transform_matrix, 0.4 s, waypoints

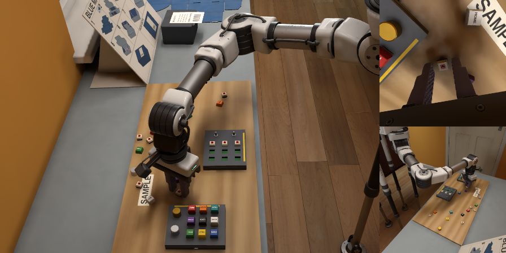R 711 146 34, 0 0 -100, 85 -53 0, 27. Base. Camera 570 855 885, 10 -73 -67, -99 -5 -9
matrix: 0.529 0.849 -0.004 0.711 0.849 -0.529 0.003 0.146 0.001 -0.005 -1.000 0.034; gripper: 0.027
base: 0.000 0.000 0.000

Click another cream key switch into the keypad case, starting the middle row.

matrix: 0.530 0.848 -0.002 0.711 0.848 -0.530 0.003 0.145 0.002 -0.003 -1.000 0.031; gripper: 0.000
